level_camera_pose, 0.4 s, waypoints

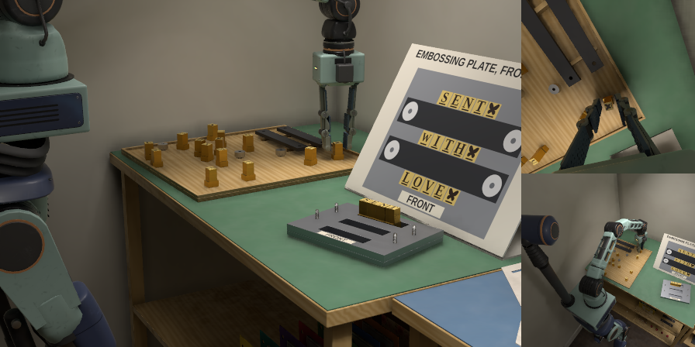R 153 448 1767, -1 100 -1, 97 1 23, 32. Base. Camera 498, 0 28 96, 100 2 0
R538612692499600499597501523032 B500500500

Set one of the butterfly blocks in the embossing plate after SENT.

R538613692499600499597501523032
